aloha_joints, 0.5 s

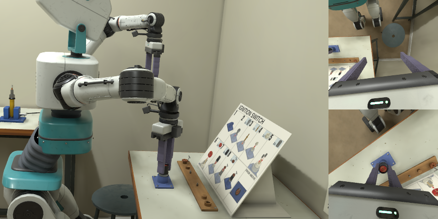R joints 119 60 -122 124 -82 77 -73, 369 -258 55, 0 0 -100, 73 68 0, 31. L joints 141 37 -112 97 -50 97 -125, 402 180 297, 0 0 -100, 0 100 0, 128. Torso joints 284. Base. Camera 14 -1449 540, 27 94 -22, 96 -25 8
[2.462, 0.645, -1.950, 1.692, -0.868, 1.695, -2.186, 1.00, 2.076, 1.043, -2.136, 2.172, -1.432, 1.336, -1.275, 0.24, 0.284, 0.000, 0.000, 0.000]

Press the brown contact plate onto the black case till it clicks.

[2.462, 0.645, -1.950, 1.692, -0.869, 1.695, -2.186, 1.00, 2.096, 1.046, -2.118, 2.170, -1.405, 1.362, -1.281, 0.33, 0.284, 0.000, 0.000, 0.000]
